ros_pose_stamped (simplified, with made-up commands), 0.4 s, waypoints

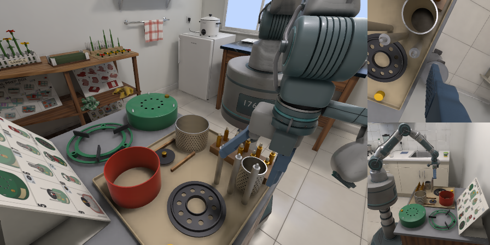R 611 73 153, -1 1 -100, 16 99 0, 90. Base. Camera 917 19 454, -75 -35 -56, -43 90 2
pose: {position: {x: 0.6111, y: 0.0728, z: 0.1527}, orientation: {x: -0.081, y: -0.997, z: -0.003, w: 0.007}}
gripper: {position: 0.0900}
base: {forward: 0.0000, left: 0.0000, turn_left: 0.000}

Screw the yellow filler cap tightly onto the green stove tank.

pose: {position: {x: 0.6892, y: 0.0137, z: 0.1166}, orientation: {x: -0.104, y: -0.995, z: 0.002, w: 0.002}}
gripper: {position: 0.0500}
base: {forward: 0.0001, left: 0.0002, turn_left: 0.000}
